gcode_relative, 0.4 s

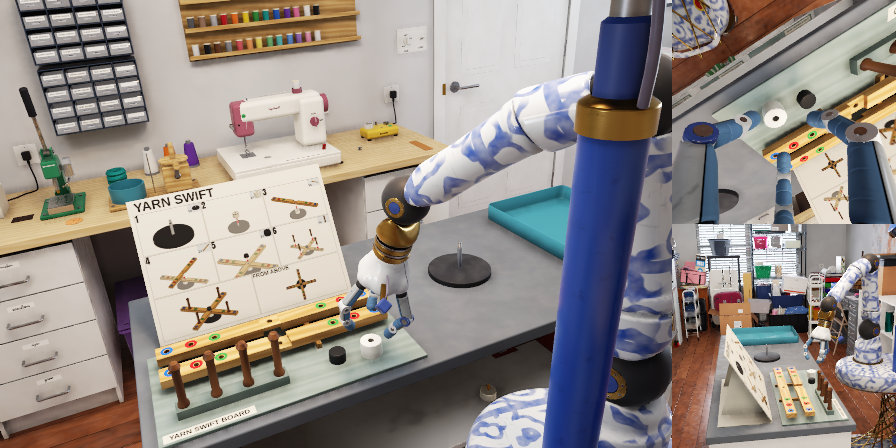R 338 271 98, 22 22 -95, 69 66 31, 60, tips 0 -39 146, 33 19 146, -33 19 146. Base. Camera -421 426 641, 90 -13 -42, -18 -98 -8

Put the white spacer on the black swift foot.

G91 G1 X14.9 Y-2.9 Z-46.3 A-1.7 B1.6 C-1.5 S47.3
M100 (thumb) 0.0 2.5 -0.5
M100 (index) -3.1 -1.6 -0.5
M100 (middle) 3.1 -1.6 -0.5
